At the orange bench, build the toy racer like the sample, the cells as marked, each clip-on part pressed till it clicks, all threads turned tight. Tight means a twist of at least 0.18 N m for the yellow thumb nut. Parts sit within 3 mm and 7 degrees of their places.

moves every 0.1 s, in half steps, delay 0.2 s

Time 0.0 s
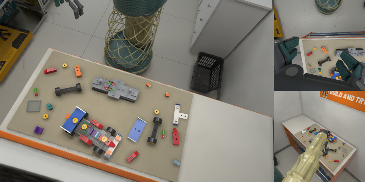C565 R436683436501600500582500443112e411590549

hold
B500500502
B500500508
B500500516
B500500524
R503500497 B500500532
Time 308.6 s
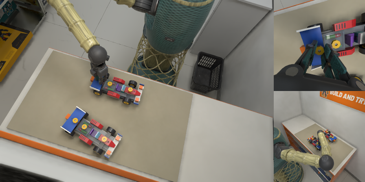C565 R475745375500600499566499425023e408659471

R502498499499536498500e497504505
R502498501499536498500
R502498501499536498500
R502498501499536498500
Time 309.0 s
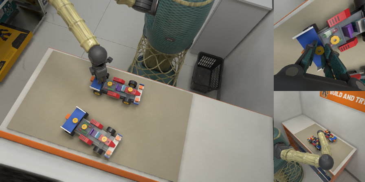C565 R475745375500600499543499410023e409658471

R502498499499534498500
R502498499499522498500
hold
hold
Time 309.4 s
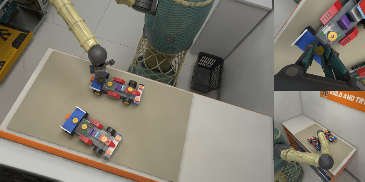C565 R475745375500600499519499402023e409656471

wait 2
R502498499498502499510
hold
R502498501500502500500
hold
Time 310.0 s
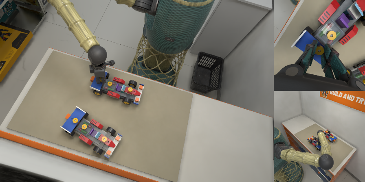C565 R475745375501600499515499401024e409657472

hold
hold
R500484500
R500464500500498500500e499498511
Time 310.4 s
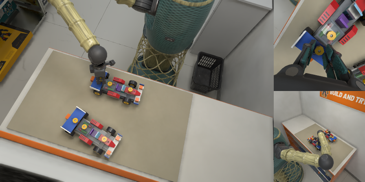C565 R475745375501600499515499401033e409656472

R500446500500490500500e500496515
R496436501500484500500e503490518
R492436502500484500500e503490520
R488440503501484502540e501494518
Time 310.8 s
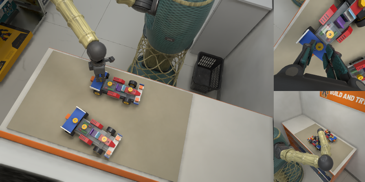C565 R474738375501600499518499402033e409656474

R483448505501484502540
R479452506502484499540
R473458507502484499529
R467462509501486502500
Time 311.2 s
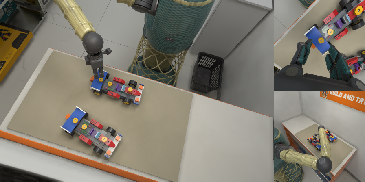C565 R471723376501600499532498405064e409655479

R461466510501486502500
R458472512502484501500
R450478514500484500500
R443482513500484500500e488538532
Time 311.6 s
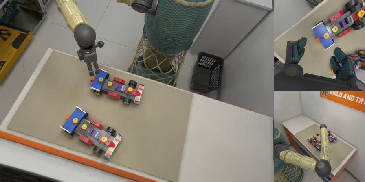C565 R463715378501600499543499410080e408657485

R440486516501482502500e489540530
R438492517502480501500e491540527
R429496519502478501500
R421500521501478502500
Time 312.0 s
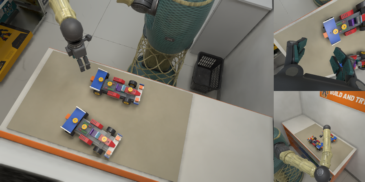C565 R452712381501600499553499415080e406665492

R438500517501482502500
R459500511501488502500
R485500504
R498498501
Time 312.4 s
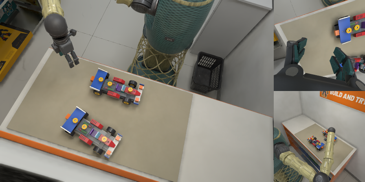C565 R435712385501600500567499425080e404674499

hold
hold
R502500499
hold
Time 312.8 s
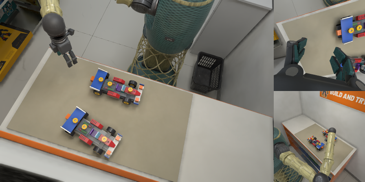C565 R434711385501600500567500426080e404676500

R500502500
hold
hold
R502498499
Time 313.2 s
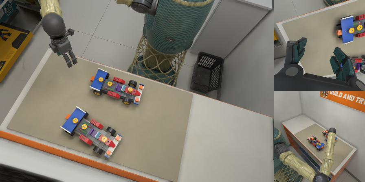C565 R433712385501600500567499426080e404676500

hold
hold
hold
hold
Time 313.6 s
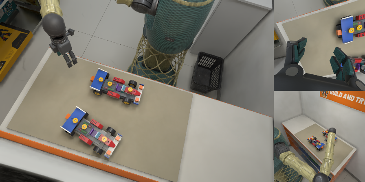C565 R434712385500600500567500426080e404676500

hold
hold
hold
hold
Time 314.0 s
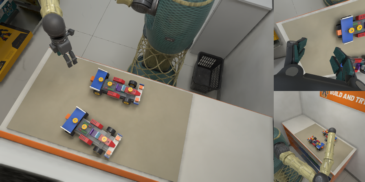C565 R434712385500600500567500426080e404676500

hold
hold
hold
hold
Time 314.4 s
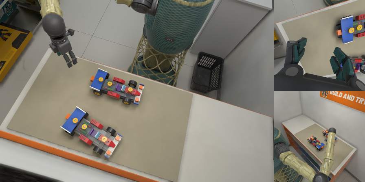C565 R434712385500600500567500426080e404676500

done
